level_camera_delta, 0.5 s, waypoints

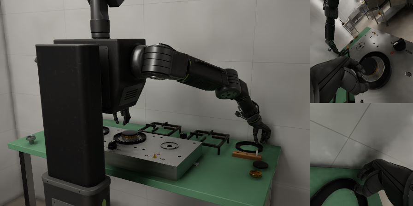R 502 497 1307, -1 100 0, 93 1 36, 17, tips 13 24 104, 20 54 105, 5 54 105, -8 34 55, -18 33 50. L -164 392 1306, 0 100 0, -92 0 39, 24, tips 12 -21 104, 20 -57 106, 5 -57 105, -8 -34 56, -18 -33 50. Base. Camera 521, 0 22 97, 100 1 0

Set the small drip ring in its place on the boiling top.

R500510500500500500488t500504500i500491500m501493500r500500500l500500500 L500500500500500500501t500501500i500500500m500500500r500500499l500500500 B500500500
